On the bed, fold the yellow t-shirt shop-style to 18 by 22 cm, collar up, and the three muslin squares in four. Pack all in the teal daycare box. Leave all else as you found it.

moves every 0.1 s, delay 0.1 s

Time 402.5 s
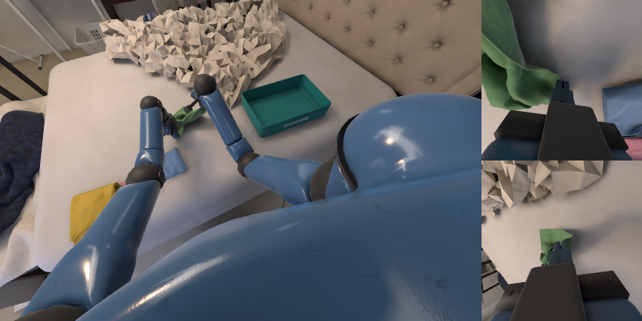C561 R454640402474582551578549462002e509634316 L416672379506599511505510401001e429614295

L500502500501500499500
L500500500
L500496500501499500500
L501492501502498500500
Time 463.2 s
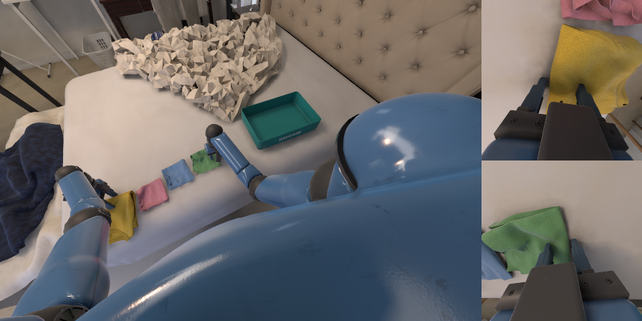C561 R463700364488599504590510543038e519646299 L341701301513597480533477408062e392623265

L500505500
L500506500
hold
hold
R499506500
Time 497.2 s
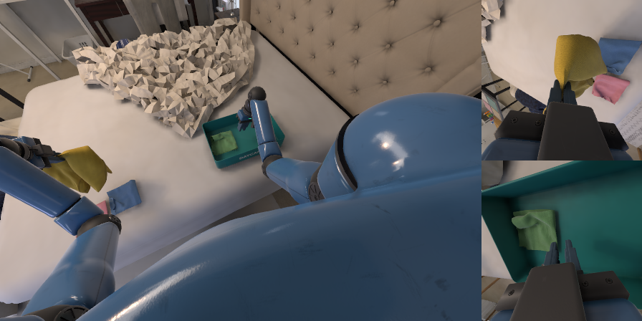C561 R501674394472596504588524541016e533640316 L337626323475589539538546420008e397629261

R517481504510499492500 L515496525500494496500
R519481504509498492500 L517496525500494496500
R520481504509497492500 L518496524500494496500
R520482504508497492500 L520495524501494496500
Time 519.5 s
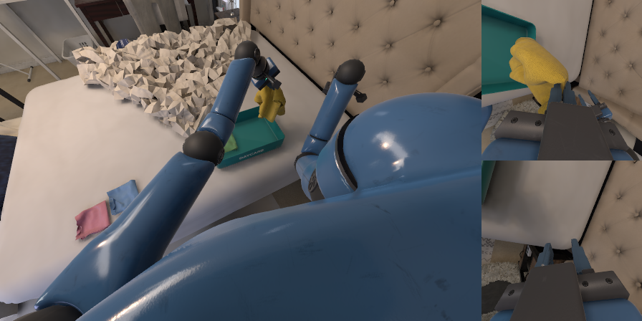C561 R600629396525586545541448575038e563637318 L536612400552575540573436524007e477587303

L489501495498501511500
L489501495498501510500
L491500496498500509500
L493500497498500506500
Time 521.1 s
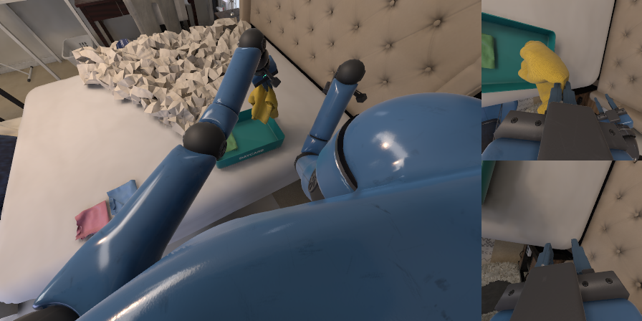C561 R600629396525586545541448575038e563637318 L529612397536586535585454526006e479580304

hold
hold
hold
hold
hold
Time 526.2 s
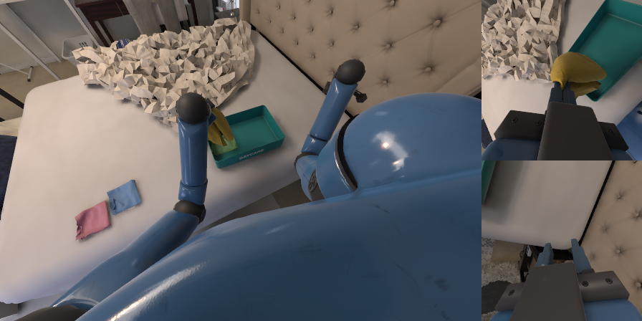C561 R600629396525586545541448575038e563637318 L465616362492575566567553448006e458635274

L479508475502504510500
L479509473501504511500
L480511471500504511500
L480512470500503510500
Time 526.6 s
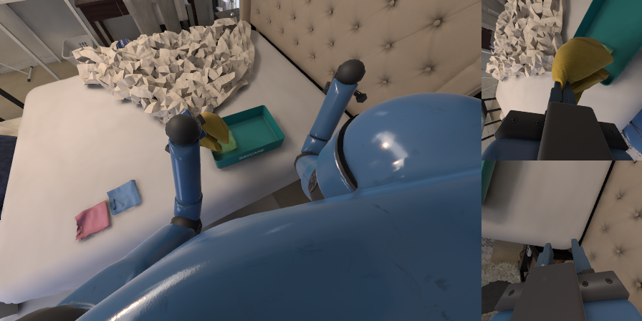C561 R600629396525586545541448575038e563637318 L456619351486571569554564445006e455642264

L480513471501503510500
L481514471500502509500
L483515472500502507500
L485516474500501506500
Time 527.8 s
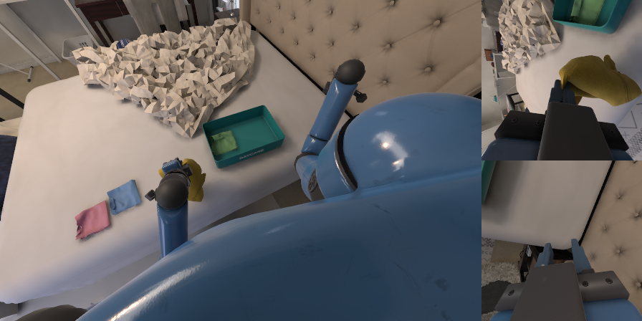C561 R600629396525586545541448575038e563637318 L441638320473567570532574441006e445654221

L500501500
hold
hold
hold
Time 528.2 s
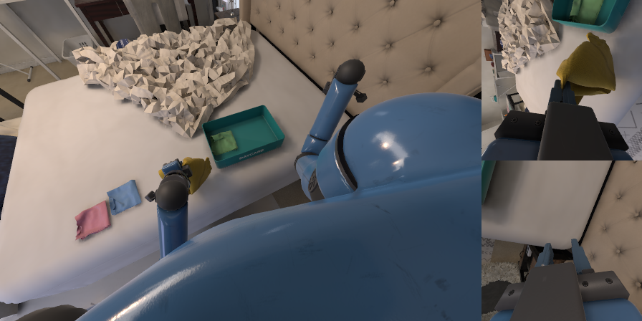C561 R600629396525586545541448575038e563637318 L441638320473567569532574441006e445654220

hold
hold
hold
hold
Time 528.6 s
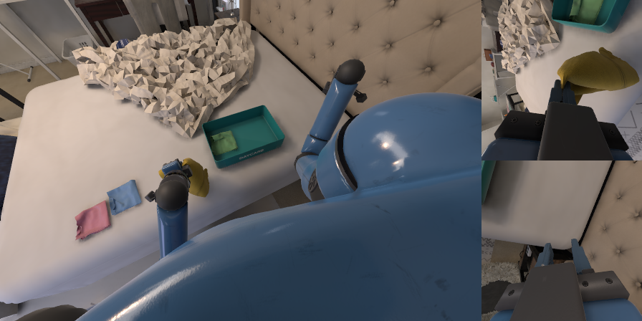C561 R600629396525586545541448575038e563637318 L441638320473567569532574441006e445654221

hold
hold
hold
hold
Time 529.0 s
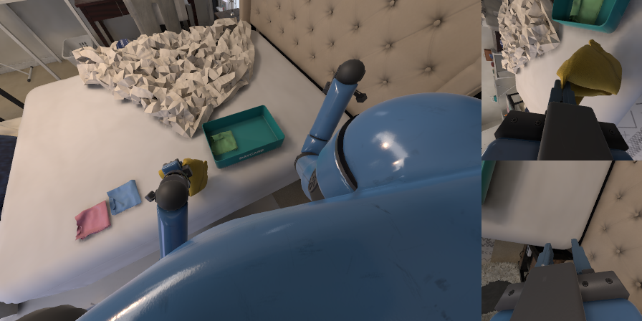C561 R600629396525586545541448575038e563637318 L441638320473567569532574441006e445654221

hold
hold
hold
hold
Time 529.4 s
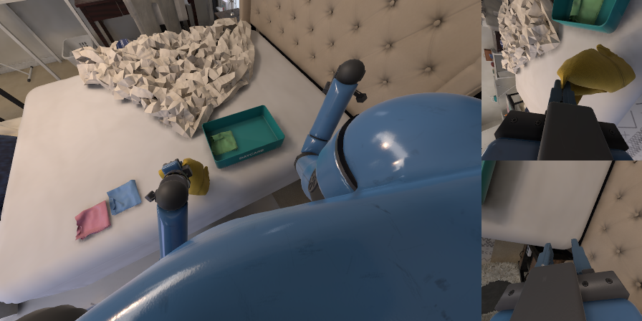C561 R600629396525586545541448575038e563637318 L441638320473567569532574441006e445654221

hold
hold
hold
hold
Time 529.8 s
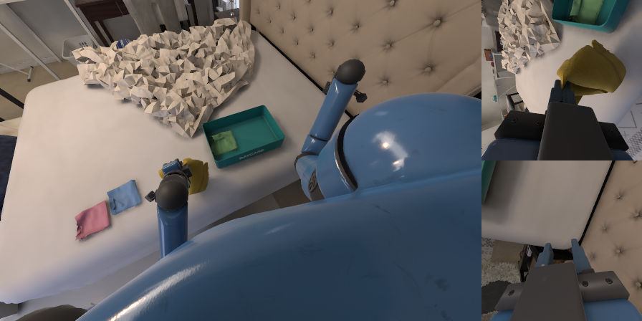C561 R600629396525586545541448575038e563637318 L441638320473567569532574441006e445654221

hold
hold
hold
hold
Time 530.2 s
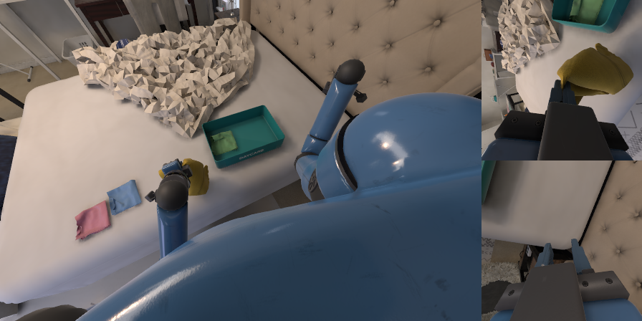C561 R600629396525586545541448575038e563637318 L441638320473567569532574441006e445654221

hold
hold
hold
hold
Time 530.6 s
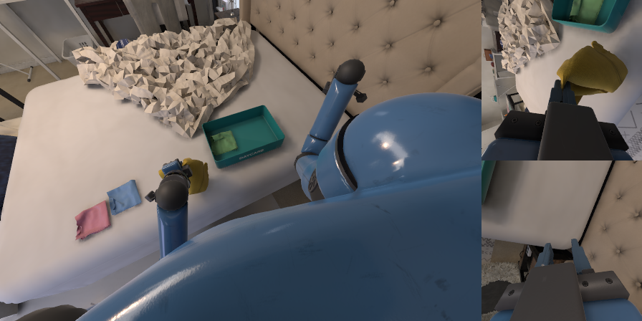C561 R600629396525586545541448575038e563637318 L441638320473567569532574441006e445654221

hold
hold
hold
hold
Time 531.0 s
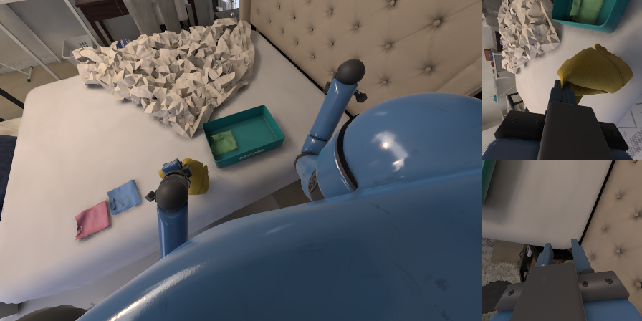C561 R600629396525586545541448575038e563637318 L441638320473567569532574441006e445654221

hold
hold
hold
hold
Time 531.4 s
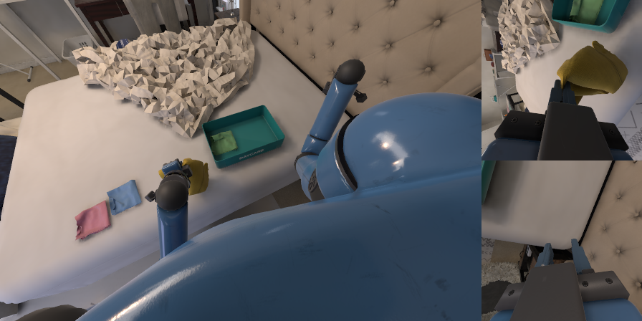C561 R600629396525586545541448575038e563637318 L441638320473567569532574441006e445654221

hold
hold
hold
hold
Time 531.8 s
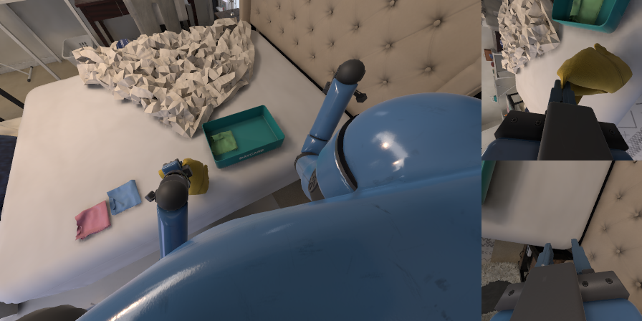C561 R600629396525586545541448575038e563637318 L441638320473567569532574441006e445654221

hold
hold
hold
hold
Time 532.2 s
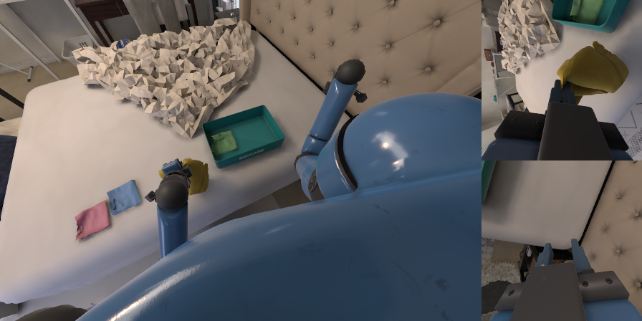C561 R600629396525586545541448575038e563637318 L441638320473567569532574441006e445654221

hold
hold
hold
hold
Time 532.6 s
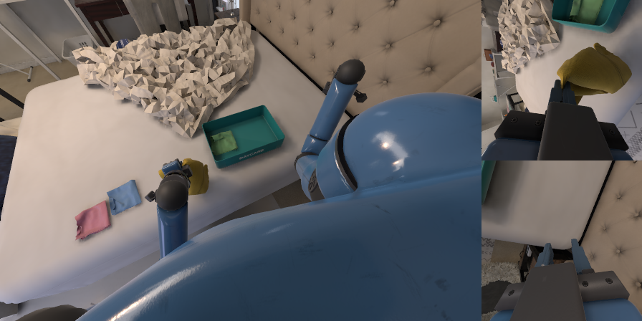C561 R600629396525586545541448575038e563637318 L441638320473567569532574441006e445654221

hold
hold
hold
hold
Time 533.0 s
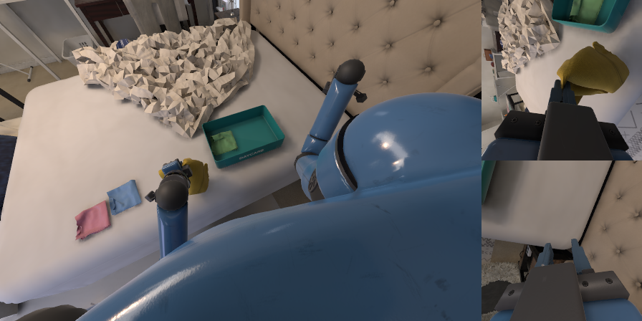C561 R600629396525586545541448575038e563637318 L441638320473567569532574441006e445654221

hold
hold
hold
hold
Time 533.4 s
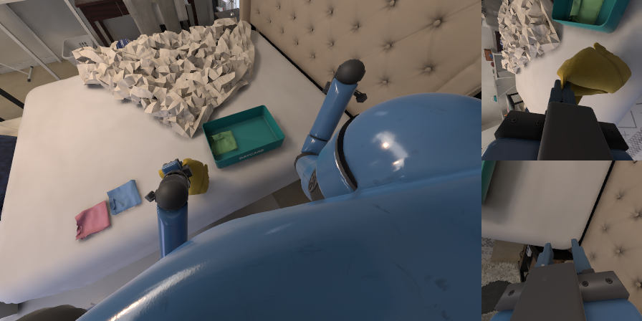C561 R600629396525586545541448575038e563637318 L441638320473567569532574441006e445654221

hold
hold
hold
hold
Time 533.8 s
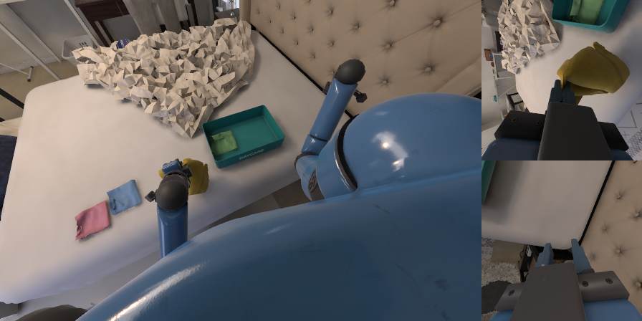C561 R600629396525586545541448575038e563637318 L441638320473567569532574441006e445654221

hold
hold
hold
hold
hold
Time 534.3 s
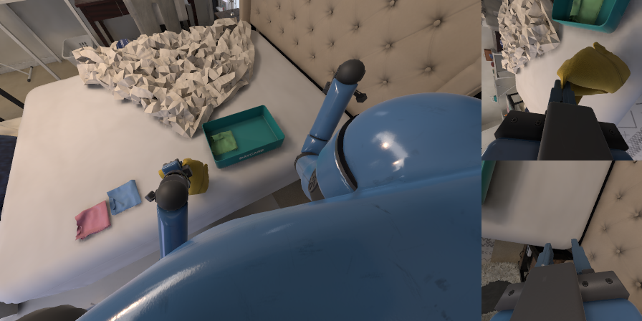C561 R600629396525586545541448575038e563637318 L441638320473567569532574441006e445654221

hold
hold
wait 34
L501502497499500499500
L503504494497500498500
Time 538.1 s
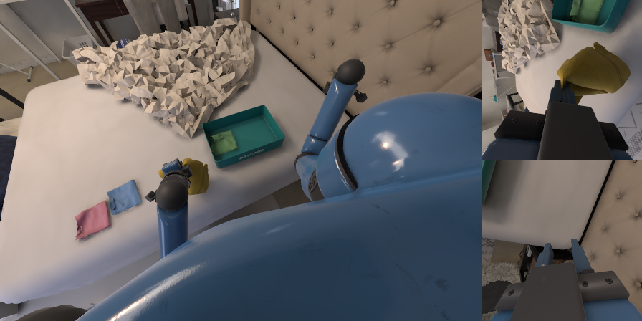C561 R600629396525586545541448575038e563637318 L441638320473567569532574441006e445654221

L506506491495500497500
L507509489493501496500
L506511490492501496500
L505513491492500496500
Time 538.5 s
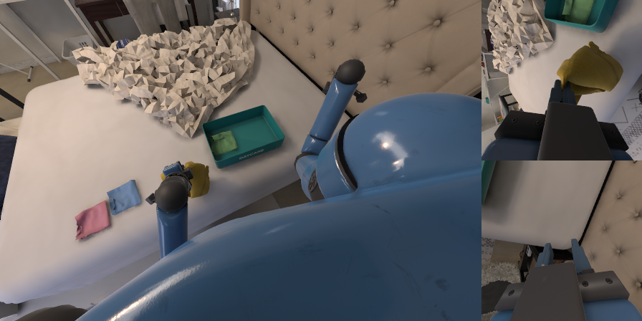C561 R600629396525586545541448575038e563637318 L443640316476572565535568436006e445654221

L504515494492500496500
L502516497492500496500
L499518501493500497500
L497521505493500498500
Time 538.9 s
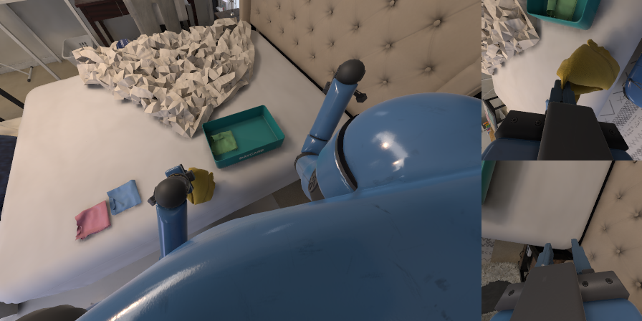C561 R600629396525586545541448575038e563637318 L445646314481581556539558428006e446654223

L496520508493500499500
L495518510493500499500
L494515513495500499500
L493512515496500499500
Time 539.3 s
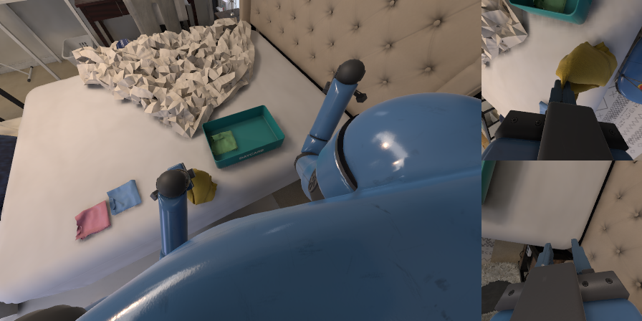C561 R600629396525586545541448575038e563637318 L443655317483587546540549423005e446654227

L492511516496500500500
L491510517497500500500
L490509518497500499500
L490509519497500499500
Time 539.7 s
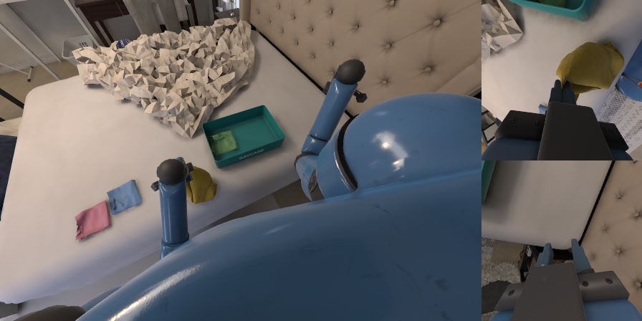C561 R600629396525586545541448575038e563637318 L439659324483589541540545420005e446653234

L491510518497500499500
L491511517496499499500
L492512516496499499500
L493512515495500498500
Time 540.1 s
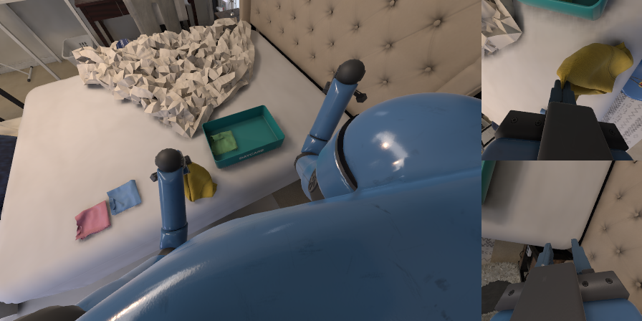C561 R600629396525586545541448575038e563637318 L435663332485592536542539418005e445651242

L492513515495500498500
L492513515495500498500
L493514515494500498500
L493514515494500498500
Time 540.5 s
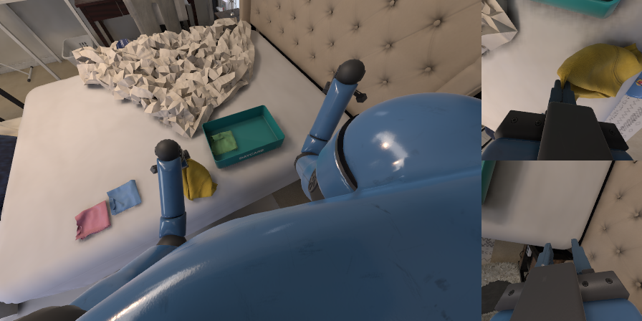C561 R600629396525586545541448575038e563637318 L432669339487595529543532415005e444649250

L492514514495500498500
L492514514495500498500
L493515514494500497500
L494515513494500497500
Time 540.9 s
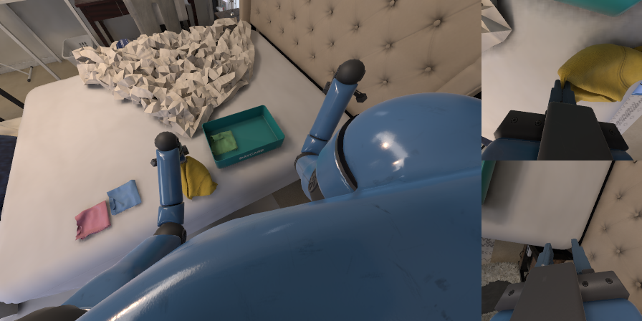C561 R600629396525586545541448575038e563637318 L428675346490597521544523413005e442646258

L493516513495500498500
L493516513495500498500
L493516513495500497500
L494516513495500497500
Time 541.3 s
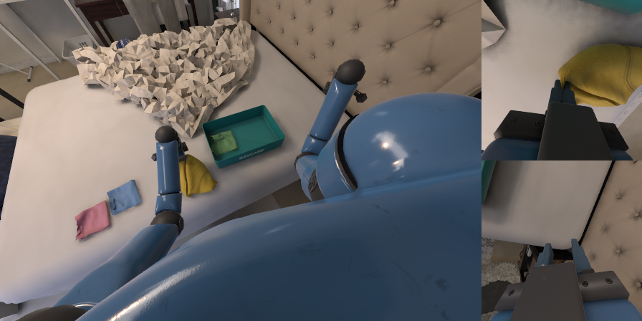C561 R600629396525586545541448575038e563637318 L426682351494599512544513411005e439641267

L494517512495500498500
L494517512495500498500
L494515511496500498500
L495513509497500498500
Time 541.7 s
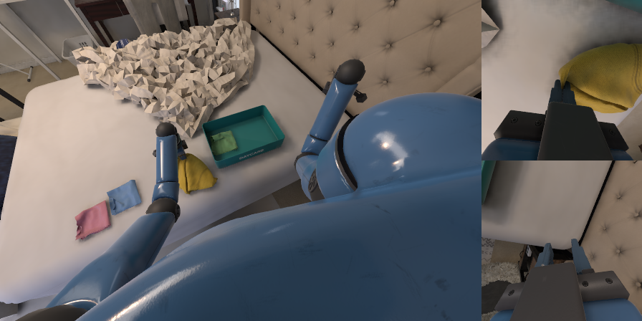C561 R600629396525586545541448575038e563637318 L423689357498600504545504411005e437635276

L497511506498500498500
L498507504498500499500
L499503502
hold
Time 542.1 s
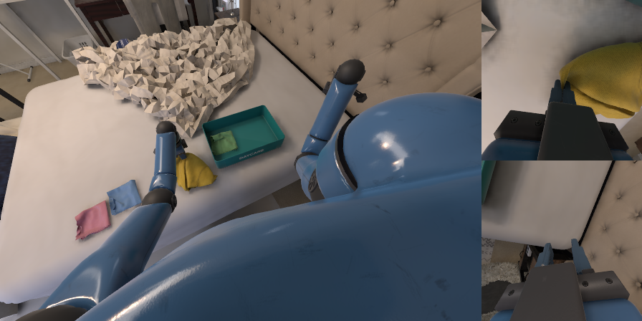C561 R600629396525586545541448575038e563637318 L421693360500600500545500411005e435630281

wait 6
L500501500500500500518
hold
hold
hold
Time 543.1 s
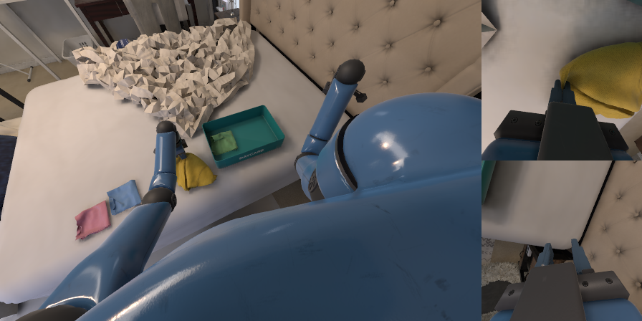C561 R600629396525586545541448575038e563637318 L421693360500600500545500411005e435630282

hold
hold
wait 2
R498501500
R494501500
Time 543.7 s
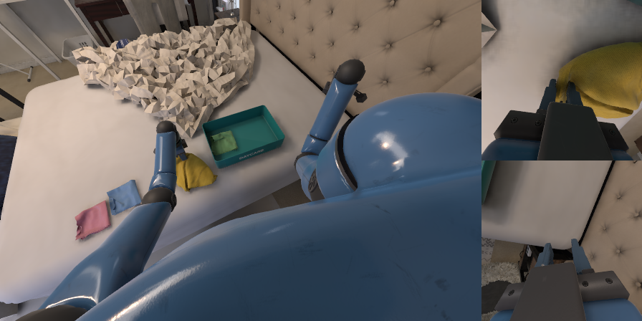C561 R600629396525586545541448575038e563637318 L421693360500600500545500411023e435630282

R487501499501501502500 L499501503500500500504
R477501499502504505500 L497499506
R469501500503505507500 L495497508500500500505
R464501500504505509500 L494495508501500500500
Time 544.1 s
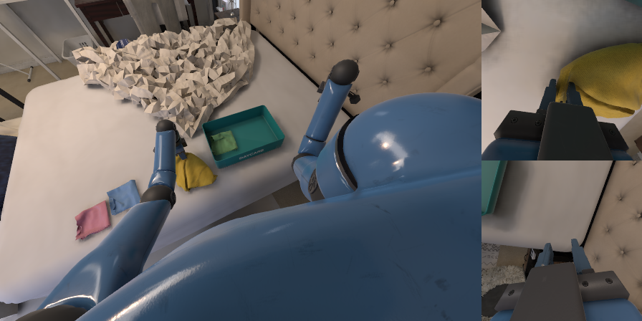C561 R592629396522586546546449572038e560638317 L420692362500600500545500411025e434628283

R462503500503505509500 L493492507502500501500
R462505500502504509500 L493489506503499501500
R462506500502503508500 L494487505504498502500
R463507499502503508500 L495486504505498502500
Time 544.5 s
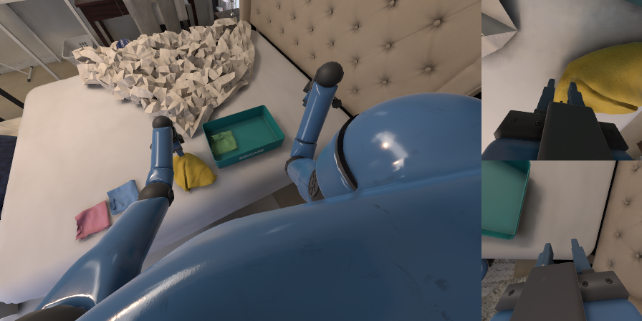C561 R576630396514586549558453567038e555640316 L418688365499600503546503411028e433627285

R463507499501503508500 L495485502505499502500
R463507499500502507500 L495486501504499502500
R462507498500502507500 L494488499504498502500
R462507498499503507500 L492488497504498502500
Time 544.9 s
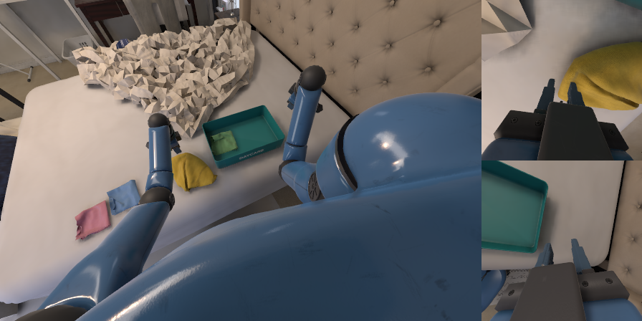C561 R559632396507587550565458563038e548642314 L415681366495599510547511413028e433629282

R463507497499503507500 L490488493504498502500
R463508497499503507500 L487487489505498502500
R462508497499503507500 L485487486505498502500
R462507496498502507500 L483487484504498502500
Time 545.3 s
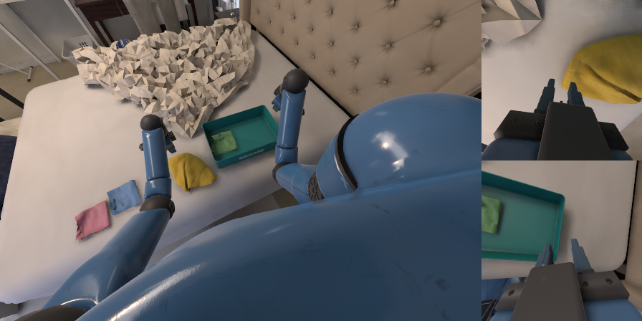C561 R542635395500588548572466560038e543643312 L410675362492598517550519415028e433634276

R463508495498502506500 L481488482504498501500
R463509495498503506500 L480489480504498501500
R463508495498502506500 L479490479504498502500
R463508494498502506500 L479491478504498502500
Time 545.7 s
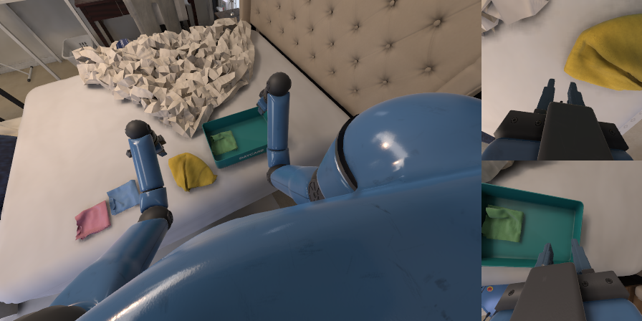C561 R526639393494589546577475558038e537644310 L402669354489597523552525418028e431639269

R464508493498502506500 L479492478503498501500
R465508492497502506500 L479492478503498501500
R465509490497502505500 L479493478502497501500
R465509489497502504500 L480495478502497501500
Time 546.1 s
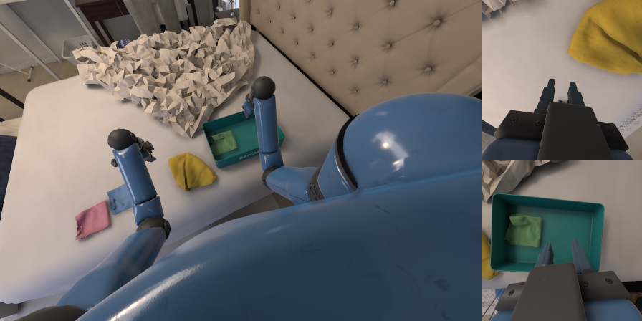C561 R510642390488590543581484556038e532644308 L393665344487595528554530421028e429643261

R466509488496502504500 L480496476502497501500
R466510487495502504500 L479496474501497502500
R465510487495502503500 L478496473501497502500
R466509486496502503500 L477496473501497502500
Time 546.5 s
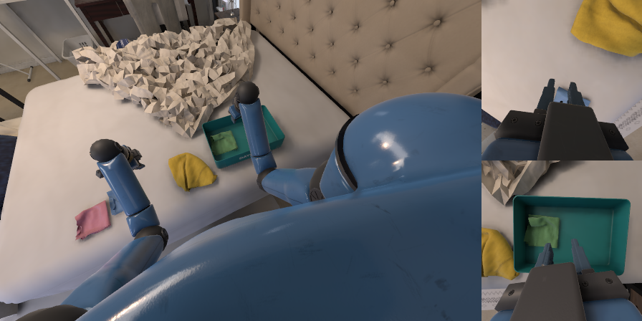C561 R494646385484591537584492554038e527645306 L383663333483594529557534425028e428645254

R466510485495502503500 L476497471500497503500
R466510484495502502500 L476497471500497503500
R467510484495501502500 L477498471500497502500
R467510484496501502500 L476498471500497502500
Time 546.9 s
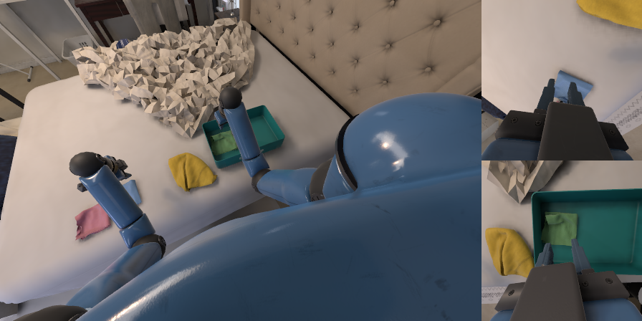C561 R479650378483593531586499552038e522644304 L373661321479593530559536428028e426648248

R467511483496502502500 L476499471500496502500
R468511482496502502500 L477500472499496501500
R469511481496501502500 L477501473499497501500
R470511481496501502500 L476501474499497502500
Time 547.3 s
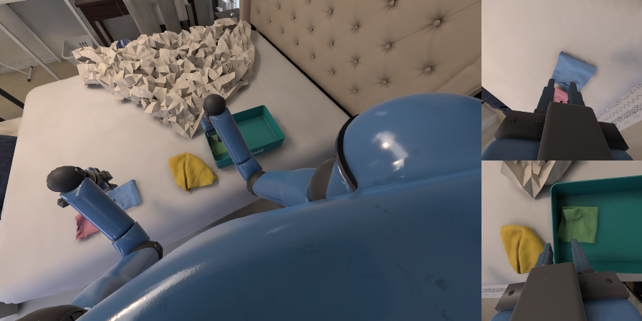C561 R465654371481595526587504549038e517644302 L362660308476593528562537431028e425649243

R470512480496502502500 L476501474499496502500
R470512480496502501500 L477501474499496501500
R472512480497501501500 L478501475499497501500
R475511481497501501500 L480501478499497501500
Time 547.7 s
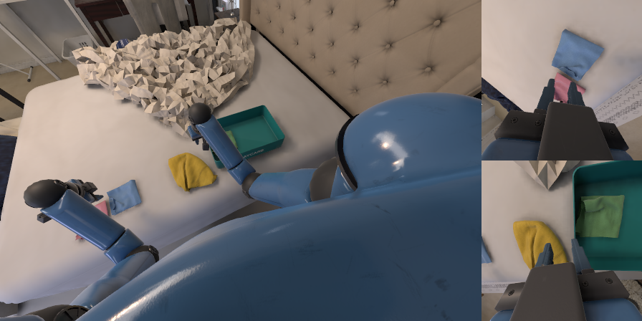C561 R452659362480596521588508547038e513643300 L352660297472593526565538434028e422649240

R481509485 L484501482499497500500
R487506490 L490501488499498500500
R493504494499500500500 L495501494
L498501498
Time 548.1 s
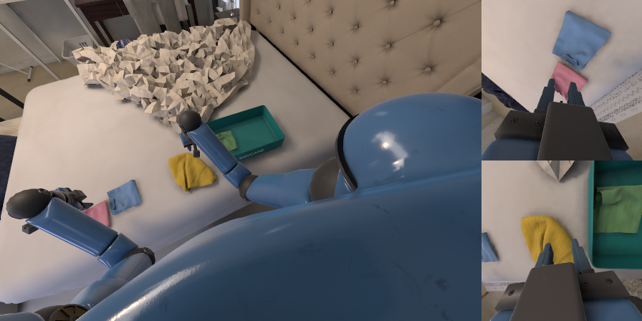C561 R444662356479596519588510546038e510643298 L346660290471593524567537435028e420648238

R500501500
hold
hold
B500502500
B500509500
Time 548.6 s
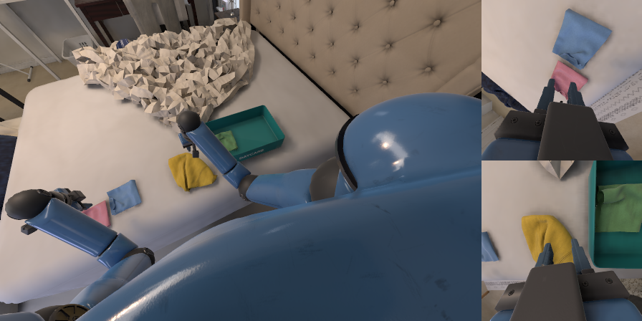C561 R444662356479596518588510546038e509643298 L346660290471593523567537435028e420648238

B500519500
B500530499
B500539499
B500545500
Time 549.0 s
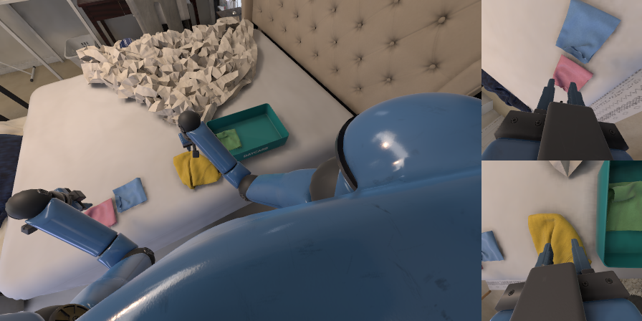C562 R443662356479596518588511546038e510643298 L345660289471593523566537435028e421648238

B500550500
B501553499
B501555499
B500554499
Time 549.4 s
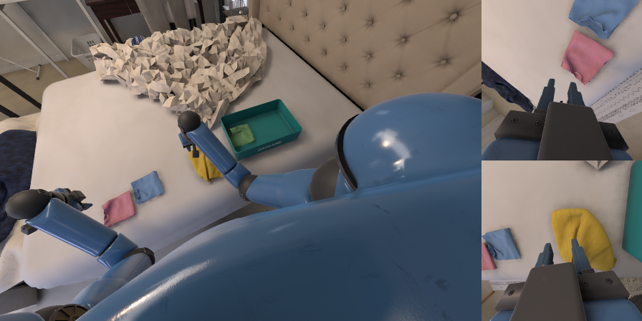C561 R444662356479596518588510546038e512643299 L345660290471593523567537435028e422648239

B500552500
B500548500
B500542500
B500535499
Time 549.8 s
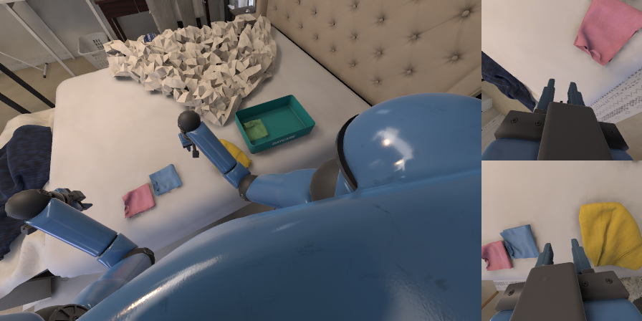C561 R444662356480596519588510546038e512643299 L346660290471593524567537435028e422648239

B500526499
B500517500
hold
hold
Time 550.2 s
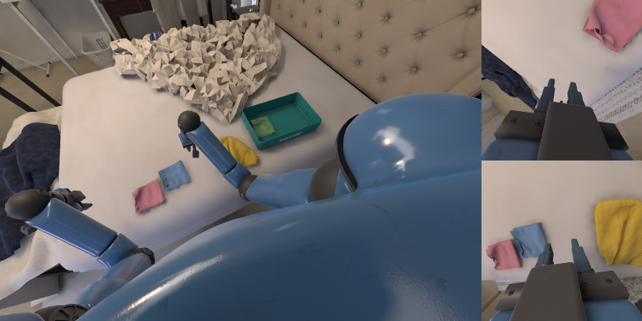C561 R444662356480596519588510546038e511643298 L346661290471593524567537435028e421648239

hold
hold
L499501499
hold
